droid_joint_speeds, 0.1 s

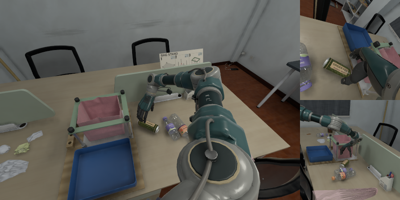R joints 66 70 -95 63 131 -76 -121, 433 -437 882, 1 0 -100, -18 98 0, 85, tips 15 -3 124, 21 97 125, 4 97 125, -12 98 122, -28 97 106. Torso joints 789. Base. Head -50 45. Camera 105 -68 1513, 45 -54 -71, -76 -64 0

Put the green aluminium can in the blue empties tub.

[-0.13, -0.13, 0.02, -0.13, 0.00, 0.05, -0.13, 0.12, 0.000, 0.000, 0.000, 0.000, 0.000, 0.000, 0.000, 0.000, 0.000, 0.000, 0.000, 0.000, 0.000, 0.000, 0.000, 0.000, 0.000, 0.000, 0.00, 0.00, 0.00]
